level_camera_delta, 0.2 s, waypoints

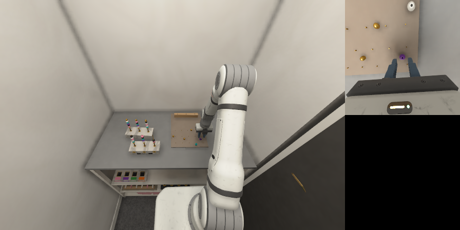R 218 711 519, 0 100 1, 100 0 3, 28. Base. Camera 1617, 0 69 72, 100 0 0

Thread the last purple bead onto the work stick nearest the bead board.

R500518500500500500500 B500500500
